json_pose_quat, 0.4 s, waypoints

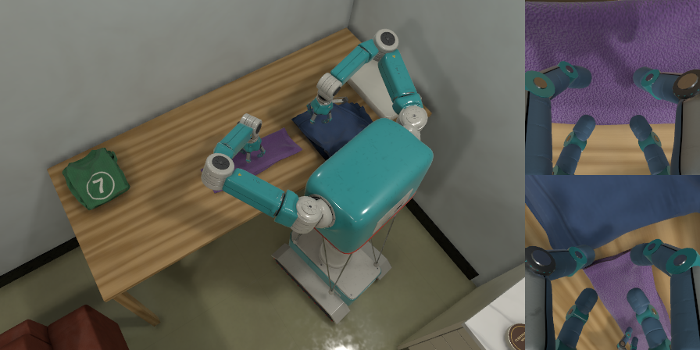R 354 -114 960, 11 1 -99, -20 98 -1, 41, tips 0 -28 123, 28 0 124, 0 27 123, -28 0 123. L 460 153 839, 1 -1 -100, 55 -83 1, 48, tips 0 31 123, 31 0 123, 0 -31 123, -31 0 123. Base. Camera -245 729 2351, 35 -32 -88, -67 -74 0
{"right": {"position": [0.354, -0.114, 0.960], "rotation": [0.055, -0.099, 0.994, -0.001], "gripper": 0.041, "thumb": [0.000, -0.028, 0.123], "index": [0.028, 0.000, 0.124], "middle": [0.000, 0.027, 0.123], "ring": [-0.028, 0.000, 0.123]}, "left": {"position": [0.460, 0.153, 0.839], "rotation": [0.005, 0.957, 0.290, 0.006], "gripper": 0.048, "thumb": [0.000, 0.031, 0.123], "index": [0.031, 0.000, 0.123], "middle": [0.000, -0.031, 0.123], "ring": [-0.031, 0.000, 0.123]}, "base": [0.000, 0.000, 0.000]}

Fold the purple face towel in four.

{"right": {"rotation": [0.055, -0.100, 0.994, -0.001], "thumb": [0.000, -0.027, 0.124]}, "left": {"position": [0.459, 0.141, 0.816], "rotation": [0.002, 0.957, 0.290, 0.000]}}
